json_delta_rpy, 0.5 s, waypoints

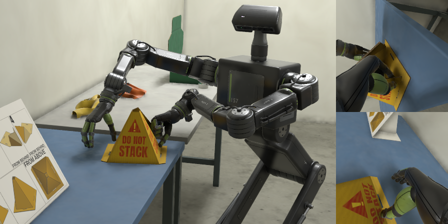R 600 -258 50, -2 26 -97, 99 -13 -5, 86, tips 12 -1 124, 21 100 125, 4 99 125, -13 100 122, -28 99 105. L 420 -154 24, 59 38 -71, -54 84 0, 0, tips 13 -40 124, 16 -54 124, 6 -45 63, -10 -43 56, -22 -42 51. Base. Camera 1871 1182 659, -72 -64 -25, -67 74 3

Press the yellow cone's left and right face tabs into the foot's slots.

{"right": {"position": {"x": 0.0, "y": 1.3, "z": -0.6}, "rotation": {"roll": 0.1, "pitch": 0.1, "yaw": -0.1}, "grip": 1.00, "thumb": {"thumb_x": 7.6, "thumb_y": -12.5, "thumb_z": -2.1}, "middle": {"middle_x": 0.0, "middle_y": -0.1, "middle_z": 0.5}, "ring": {"ring_x": -0.1, "ring_y": -0.1, "ring_z": 0.2}, "little": {"little_x": 0.2, "little_y": 0.1, "little_z": 0.4}}, "left": {"position": {"x": 1.2, "y": 0.4, "z": -7.6}, "rotation": {"roll": -0.1, "pitch": 0.3, "yaw": -0.2}, "thumb": {"thumb_x": 3.4, "thumb_y": -12.4, "thumb_z": -3.3}, "index": {"index_x": 0.4, "index_y": 6.5, "index_z": -2.5}, "middle": {"middle_x": -0.1, "middle_y": -0.1, "middle_z": 0.2}, "ring": {"ring_x": -0.1, "ring_y": -0.3, "ring_z": -0.1}, "little": {"little_x": 0.4, "little_y": 0.0, "little_z": -0.1}}, "base": {"forward": 0.1, "left": -0.1, "turn_left": 0.0}}
